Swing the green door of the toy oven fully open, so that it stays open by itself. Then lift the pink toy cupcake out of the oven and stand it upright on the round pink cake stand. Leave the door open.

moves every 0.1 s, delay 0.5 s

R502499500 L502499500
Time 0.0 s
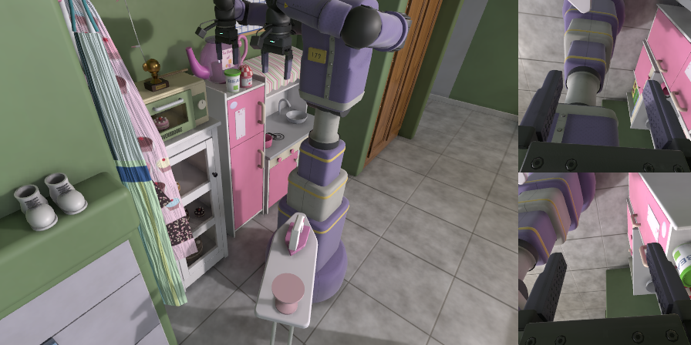C537 R471582515500600500425500566068e486552567 L511574458500600500425500566068e555536423

hold
R502500500
R501501500
R501501499499501500500
R501502498499501499500e498504496
R500503498499501499500e497505495
R500504497499501499500e498504498
R500505496499501498500e497504497 L502500500
R500505495498501498500e497505496
R499505494498501499500e497506496
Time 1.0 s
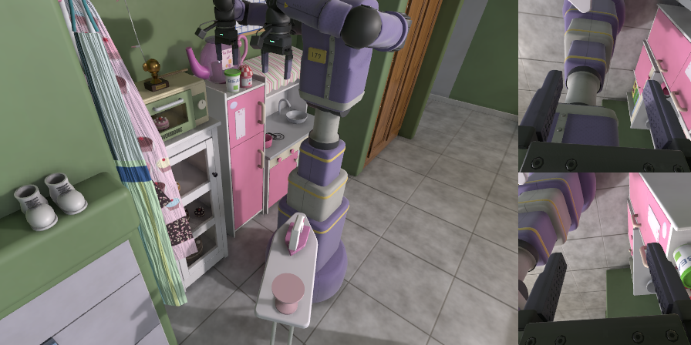C537 R471583515500600499425501566068e486552567 L511574458500600500425500566068e554536423

R499506493499501499500e495506493
R500507492499500498500e494505491
R499507491e494506491
R499507490499500499500e494506491
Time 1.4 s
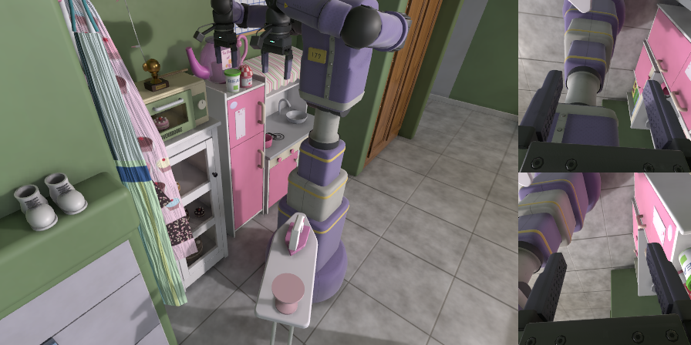C537 R471585513503600498426504567068e485555565 L511574458500600500425500566068e554536423

R500507489499499499500e493504489
R499506488e493503490
R499506488500499500500e492502487
R498506489501498501500e492501487
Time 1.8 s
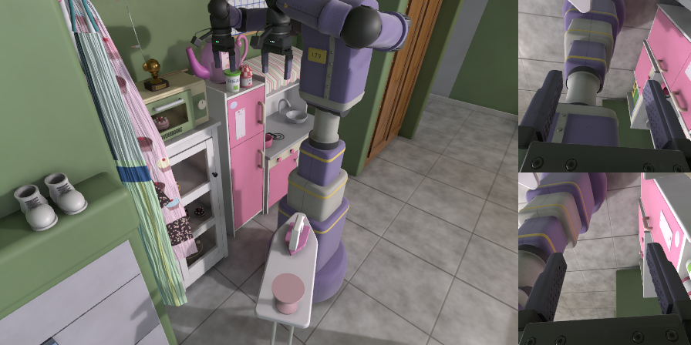C537 R469588510506600496427507568068e483558563 L511574458500600500425500566068e555536423

R498505489502497502500e492500487
R497504489502498502500e492499487
R496503489502498503500e492498487
R495502491503498504500e492497486
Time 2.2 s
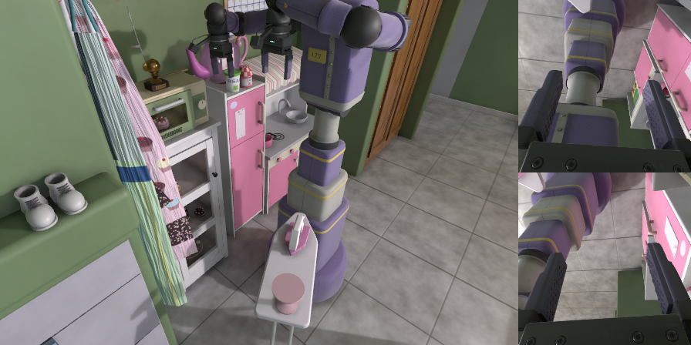C537 R468592505507600495426509567068e481561559 L511574458500600500425500566068e555536423

R494501492504498505500e492495486
R493500493504498505500e493494488
R492499495504498506500e494493489
R491498497505499507500e494491489
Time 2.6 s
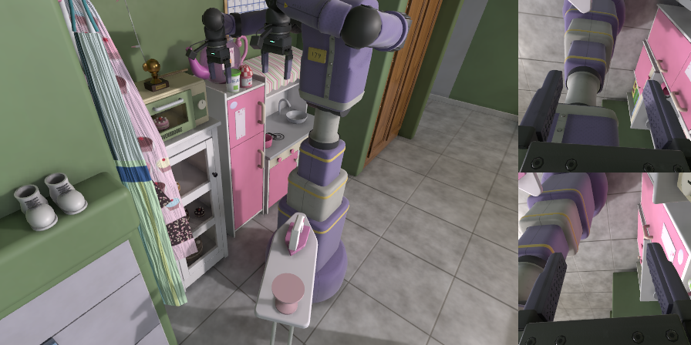C537 R466594500505600498424505565068e477560553 L511574458500600500425500566068e554536423

R490496499505500507500e495491491
R489495500505500507500e496491492
R489495501505500506500e496489492
R489495503504501506500e497489494
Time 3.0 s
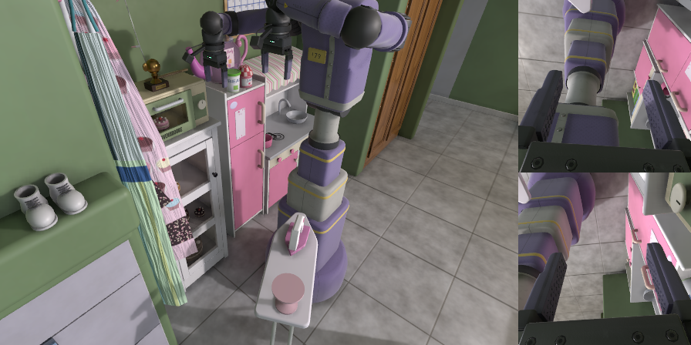C537 R463595496499600504422497563068e474558548 L511574458500600500425500566068e554536423

R490495504504501507500e497490494
R491494504504501507500e498491496
R491494505503501506500e498492496
R492494505503502504500e498493496
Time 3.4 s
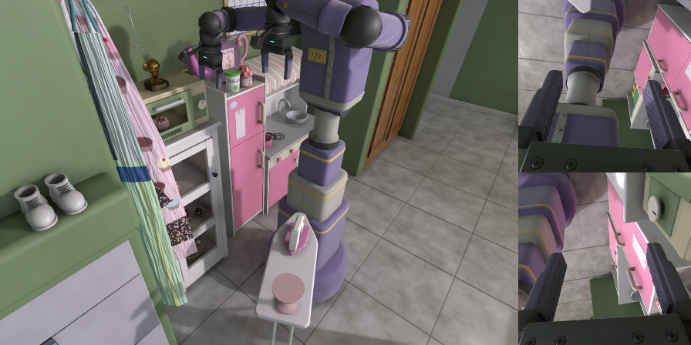C537 R457594495489599511423484561068e472553545 L511574458500600500425500566068e554536423

R493495505503502504500e498494496
R495496504502501504500e499494497 Le500500500
R497497503502501503500e500495497
R499497502
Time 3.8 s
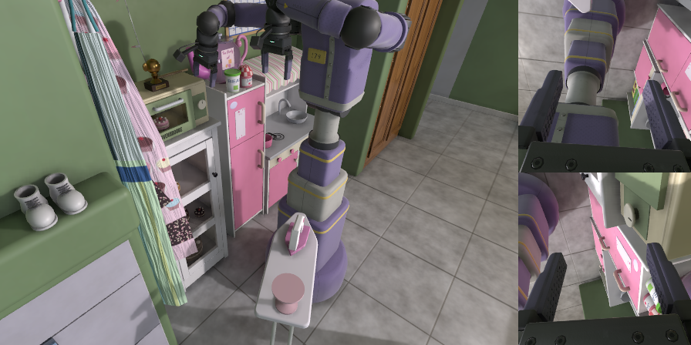C537 R452592496480596518425473561068e471549543 L511574458500600500425500566068e554536423

hold
hold
R502499501
hold
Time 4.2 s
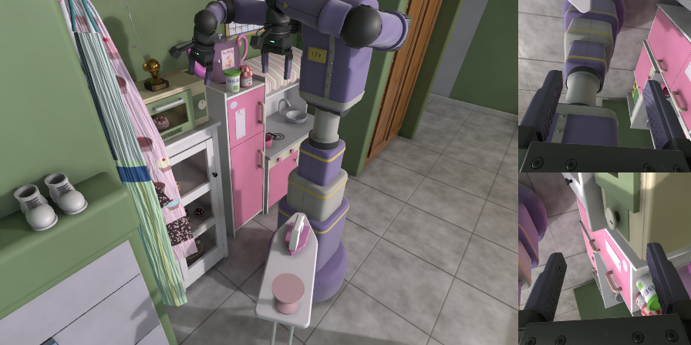C537 R448591498474594522429466561068e471546543 L511574458500600500425500566068e555536423

hold
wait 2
R503498500
R504498500
hold
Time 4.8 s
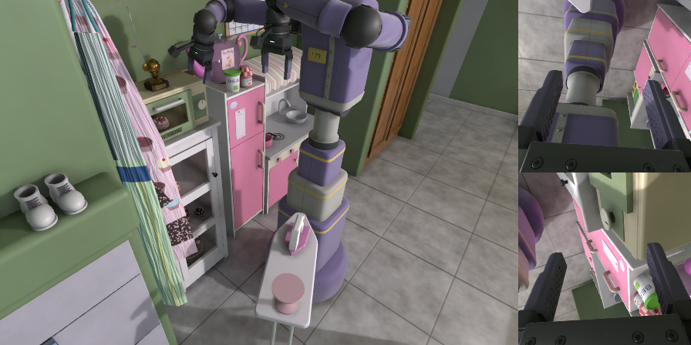C537 R447590499473593524429464561068e471545543 L511574458500600500425500566068e555536423

hold
R491500494503500504471
R480500486506500508500
R472500479509500511500
R468502476511500513500
R467507480511499513500
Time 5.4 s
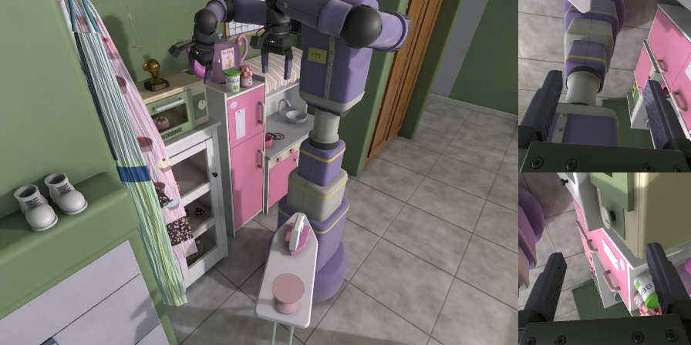C537 R448590499473593524430464561068e471545543 L511574458500600500425500566068e555536423

R469513488510499513500
R478516498506500510500
R487516505503500506500
R495510505
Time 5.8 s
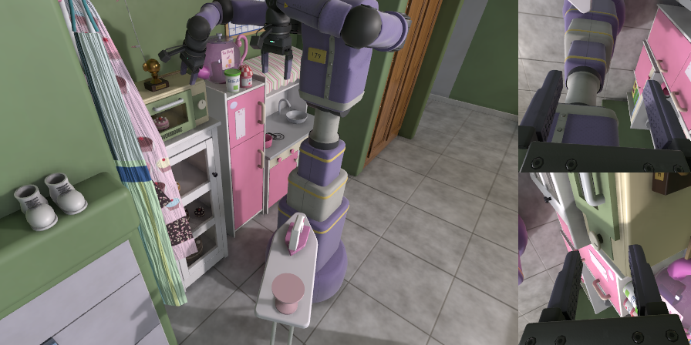C537 R438590492463587533435450557039e469545533 L511574458500600500425500566068e555536423

hold
hold
hold
R498504504
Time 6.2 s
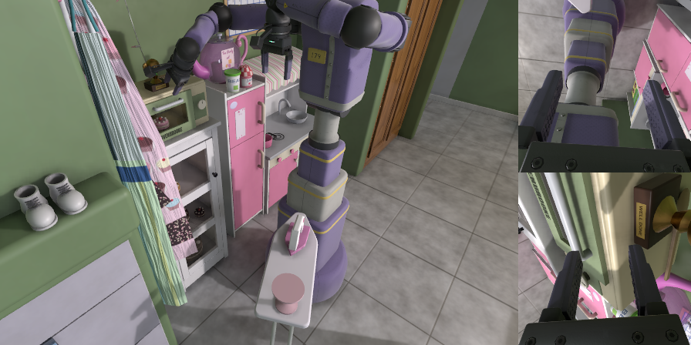C537 R425597488450575543444434550039e468548520 L511574458500600500425500566068e554536423

R494510508
R494510509
R496507507
R497505505
